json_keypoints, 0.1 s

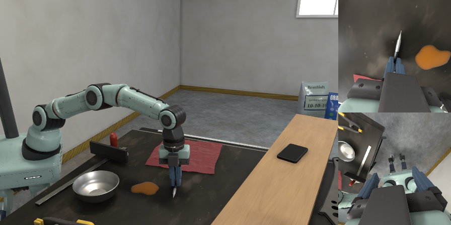R 298 3 340, 0 0 -100, 0 -100 0, 94. L 377 599 18, 3 4 -100, -39 -92 -5, 8. Camera 1156 369 538, -91 24 -33, 26 97 -1
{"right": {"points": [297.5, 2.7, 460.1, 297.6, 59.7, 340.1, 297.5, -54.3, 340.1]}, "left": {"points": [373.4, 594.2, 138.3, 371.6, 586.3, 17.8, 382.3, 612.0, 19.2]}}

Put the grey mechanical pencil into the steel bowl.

{"right": {"points": [297.2, 2.0, 460.2, 297.3, 59.1, 340.2, 297.2, -54.9, 340.2]}, "left": {"points": [369.9, 557.2, 168.4, 365.3, 552.7, 48.1, 372.1, 571.5, 48.8]}}
